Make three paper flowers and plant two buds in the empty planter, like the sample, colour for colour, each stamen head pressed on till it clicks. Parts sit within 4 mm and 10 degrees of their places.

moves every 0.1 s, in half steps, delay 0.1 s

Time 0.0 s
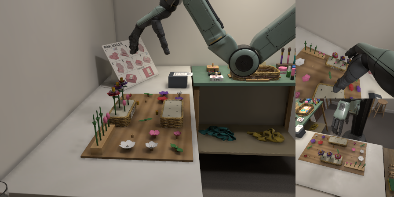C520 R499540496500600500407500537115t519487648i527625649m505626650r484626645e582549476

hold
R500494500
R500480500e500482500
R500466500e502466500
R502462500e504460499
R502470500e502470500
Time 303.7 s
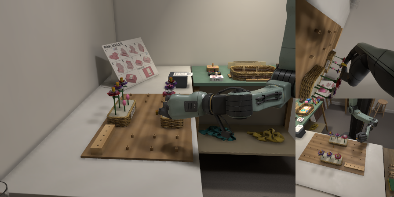C520 R516590463474522594404496474001t523540628i525568630m508553578r487550570e623571475

R496588473
R497576485500500500500
R498552494
R502530499
hold
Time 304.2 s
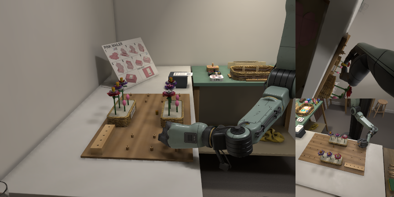C520 R516609458474518595403494475001t523540628i525568630m508553578r487550570e618570470

hold
hold
hold
hold
hold
R500508500
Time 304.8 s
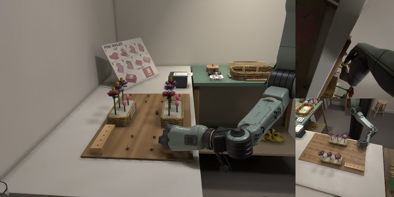C520 R516609458474519595403495475001t523540628i525568630m508553578r487550570e618570470

R500516500
R499516498
R500512500
R500508500
R500508500
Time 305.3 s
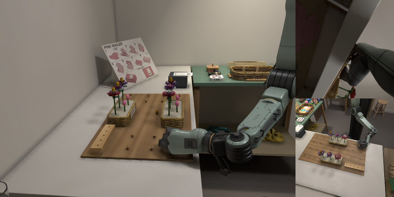C520 R516613458474519595403494475001t523540628i525568630m508553578r487550570e617569469

hold
hold
hold
hold
hold
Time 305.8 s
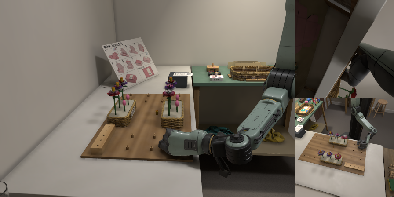C520 R516613457474519595403495475001t522540628i525568630m508553578r487550570e617569469

hold
hold
R501502502
R501504502
hold
hold
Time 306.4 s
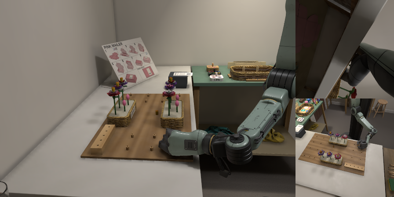C520 R516614458474519595403494475001t522541628i525568630m508553578r487550570e617569469

Rt501502499i500498499
Rt500501500i500499500
Rt500499500i500501500
hold
Rt500499500i500501500
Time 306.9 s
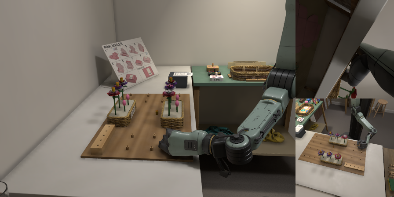C520 R516614458474519595403495475002t522540628i524569630m508553578r487550570e617569469

Rt500498500i500501500
R500498500t500497500i499503500
Rt500493501i499508500m500500503r500499503
Ri499509500m500500507r500499506
Rt500497500m500500507r500499507
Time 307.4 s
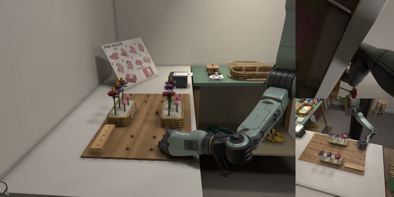C520 R516614458474519595403495475010t522535629i524575630m508553580r487550571e617569469

Rm500500507r500499506
Rm500500505r500499504
hold
Rr500500502
hold
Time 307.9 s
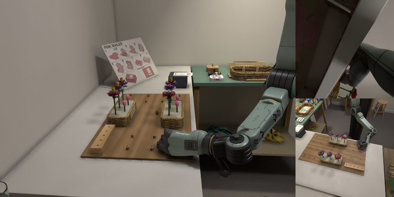C520 R516614458474519595403495475013t522533628i523579630m508553589r487548580e617569469

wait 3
R500498500
R500490500
R500480500
R500474500
R500472500
R500468500
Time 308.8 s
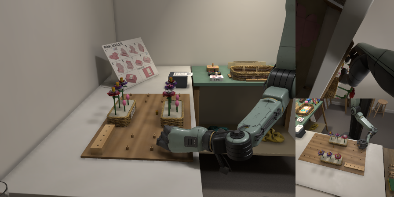C520 R516609458474520595403495475013t522533628i523579630m508553589r487549580e618570470

R500468500
R500480500
hold
hold
hold
hold
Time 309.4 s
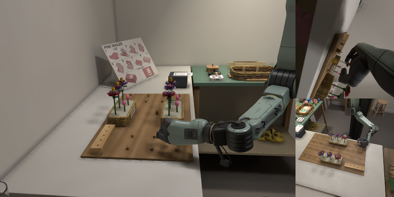C520 R516604458474519595403495475013t522533628i523579630m508553589r487549580e619570471

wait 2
Rt501499502i500502503m500500502
Rt501492510i499511512m499501514
Rt501480519i501528519m498512537
Rt500463518i503538515m499546555
Rt498466510i507532506m501563546
Rt497474501i507517500m502554522
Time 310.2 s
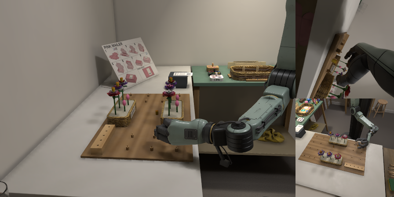C520 R516604458474519595403495475087t522499650i526619650m507591646r487549580e619570471

Rt497488498i505506499m502534503
Rm501516499
Rm500508500
R500496500493502497500t500504501i500497500m500492500
R500494500480504497500t500508501i500494500m500488500
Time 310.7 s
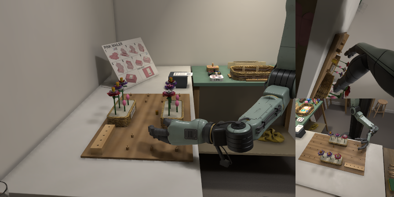C520 R516604457475521594403495475115t519488648i531623650m508623650r487549580e619570471

R502492499472506498500t500511501i500492500m500489500
R502490499469506497500t500511500i500492499m500492500
R500490500468506496500t500511500i500492499m500491500
R500490500465506495500t500511500i500490500m500489500
R500490500466506497500t500511500i500490500m500489500
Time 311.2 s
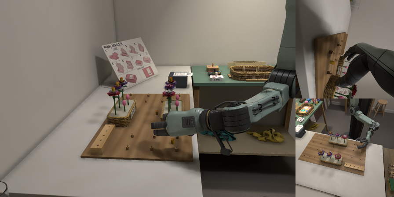C520 R516603457481549585402492483083t520505649i530609650m508606650r487549580e620571474

R501490502468506496500t500511500i500489500m500489500
R501492502468506496500t500510500i500489500m500489500
R500494503466506497500t500509500i500489500m500489500
R500494503466506497500t500509500i500489500m500489500
R501496502468506496500t500509500i500489500m500489500
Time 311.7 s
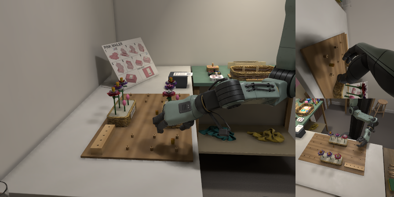C520 R516602456488574566401491491051t520520649i530592650m508589650r487549580e621571477

R501498502468506496500t500509500i500489500m500489500
R500500503466508497500t500510500i500489500m500495500
R500502503466508497500t500510500i500495500m500495500
R501502502468506496500t500504500i500495500m500496500
R501502502468506496500t500504500i500497500
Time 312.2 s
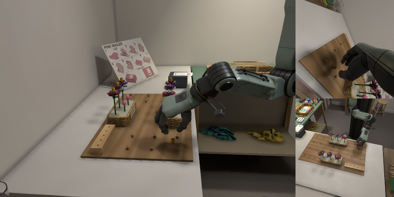C520 R517603456494592539400494500025t520534649i530579650m508577650r487549580e622571480

R501504504466506497500t500502499m500499499
R501506504466506497500t500507498i500496499m500497499r500500497
R501504504466506497500t500502500i500499500m500501500r499500500
R501504504469506497500t500502500i500498500m500499500r500500499
R501504502473506497500t500504499i500498499m500498499r500500498
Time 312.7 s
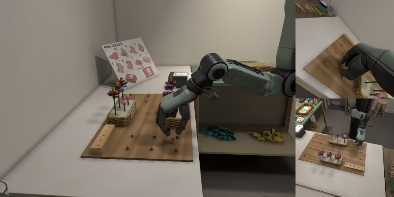C520 R517604455499600509400498507018t520537648i530575650m508575649r486548579e625572483

R501504502480504497500t500499500i500501500m500501500r500500501
hold
Rm500502501
hold
hold
hold
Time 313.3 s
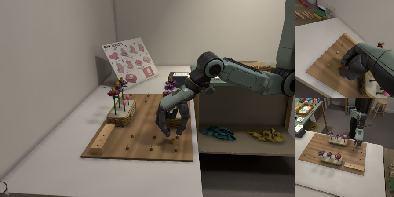C520 R517605455500600500400500509020t520537648i530576650m508576650r486548580e626572484

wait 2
R502516499
R502532499
R500534500
R500524500
R500514500
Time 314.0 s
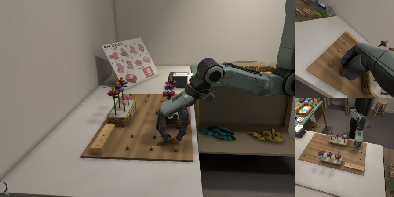C520 R518611455501600500400500509020t520537648i530576650m508576650r486548580e627572484

hold
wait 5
Rt500503500i500497500m500497500
R500502500t500504500i500495500m500495500
Rt500504500m500495500
Rt500504500i500495500m500495500
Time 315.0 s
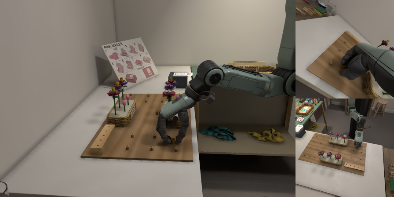C520 R518612455500600500400500509014t520539648i530572650m508573650r486548580e628572484

Rt500503500i500495500m500495500
Rt500503500
Rt500501500i500499500m500499500
R500498500t500503499i500499499m500499499r500500499
R500492500t500505498i500498499m500498498r500500496
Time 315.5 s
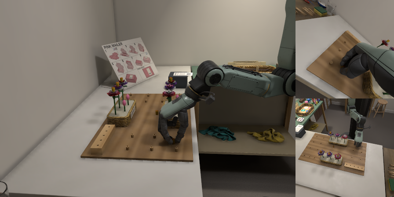C520 R518612455500600500400500509007t520542649i531568650m508568650r486548580e628572484

R500484500
R501474502t500505499i499497499m500497499r500500496
R501464504r500500497
R499442516r500500497
R498422528r500501497
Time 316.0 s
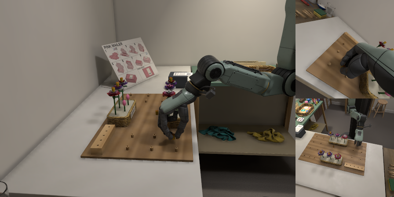C520 R518605456500600500400500509004t520543648i530567650m508567650r486549574e626572484

R500414542500500500500r500501497
R500416556
R499420569r500501497
R500426576
R500432583
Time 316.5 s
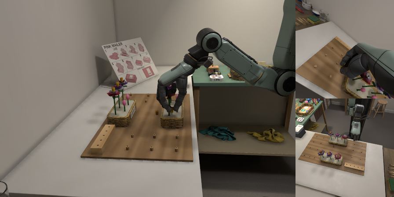C520 R518582470499600500400500509004t520543648i530567650m508567650r486550570e619571485

R499440586
R499448586
R500460583
R500478566
R501496543
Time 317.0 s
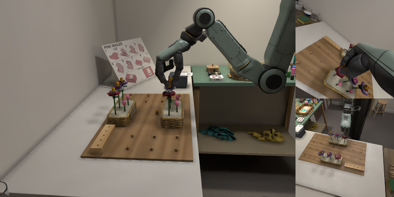C520 R518568493500600499400500509004t520543648i530567650m508567650r486550569e610569490

R501502522
hold
hold
R499500498500502500500
hold
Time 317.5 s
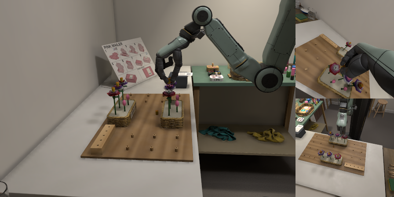C520 R518568497500600500400500509004t520543648i530567650m508567650r486550569e610569490

hold
hold
R498510487
R497518475
R499522478
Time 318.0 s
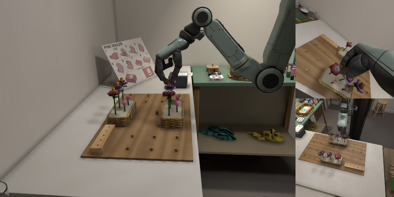C520 R517570494500600500400500510004t520543648i530567650m508567650r486550569e612570489

R499524488
R499522496
R500516500
R500508500
hold
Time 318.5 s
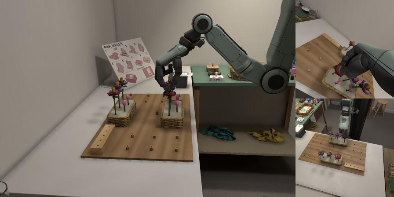C520 R517575493500600500400500510004t520544648i530567649m508567649r486550569e615571489

R501502502
R502502506
hold
R500500503
hold
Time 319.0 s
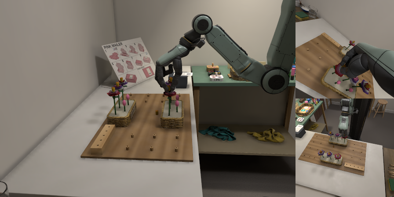C520 R517575494500600500400500510004t520544648i530567649m508567649r486550569e615571489

hold
hold
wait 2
R500488500
R500478500
R501472502
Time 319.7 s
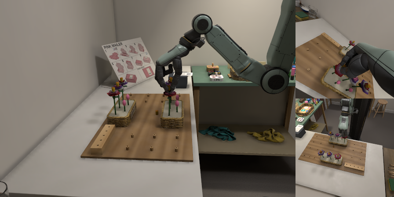C520 R517574494500600500400500510004t520544648i530567649m508567649r486550569e614570489

R501472504
R506480513
R508490519t500505498i500499500r500501500
R505496514
hold
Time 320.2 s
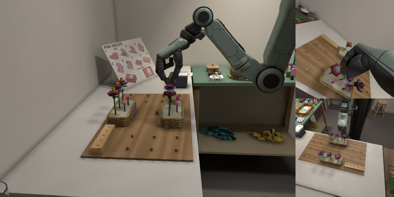C520 R518568496500600500400500510002t520545648i530567650m508566649r486551569e611570490

R500500500t500503499i500497499
hold
hold
hold
Ri499497499
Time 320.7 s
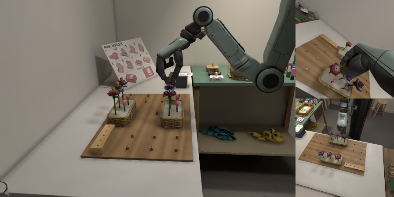C520 R518568497500600500400500510001t519546647i531567650m508566649r486551569e611570490

hold
hold
R483500493i499496499
R463502482t501503500
R440522471
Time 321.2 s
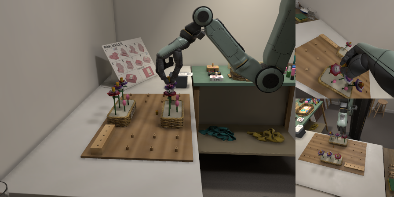C520 R516568495500600500400500510001t519546647i531567650m508566649r486551569e608569490

R428546463
R424562461
R428570463t501505499m500498500
R435578467
R443586471
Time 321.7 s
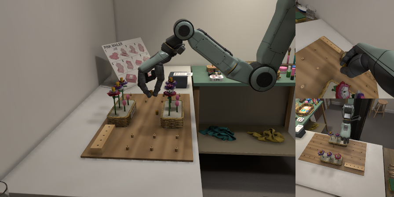C520 R496583486501600500400501510002t520545648i531566650m508566649r486551569e601567487

R454592476
R467592481t501503499r500499501
R483576490t501502499i500498499m500499500r500499502
R493554497i500498500r500499503
R500528500t500501500m499500500r500499504
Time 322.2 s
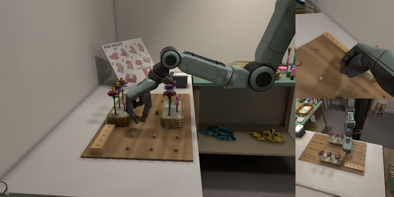C520 R487606481501600500400501510002t520545648i531567650m508565650r486550570e601567486

R500508500t500503499i499497499
R500500500i499497499m500499500
Rt501503499
hold
hold
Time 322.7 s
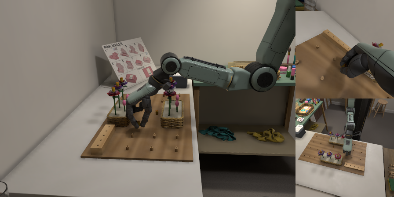C520 R487608481500600500400500510002t520545648i531566650m508565650r486549574e602567486

Rr500500501
Rt500502500
Rt500501500r500499502
Rm500500499
R500502500i500498500r500500502
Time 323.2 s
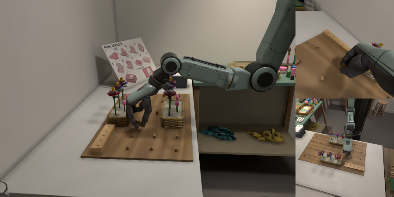C520 R487608481500600500400500510002t520544649i531566650m508565650r486549575e602567486

R500512500t500501500
R500522500r500500501
R500522500m500500501r500500501
R500518500
Ri499499499
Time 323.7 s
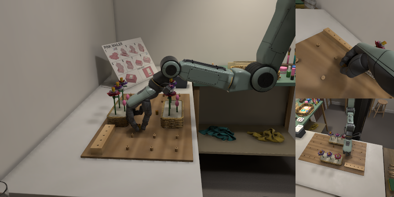C520 R487612481500600500400500510003t520544649i531566651m508566650r486549577e602567486

hold
hold
Rt500501500i500499500
Rt500499500
Ri501500500m500501500
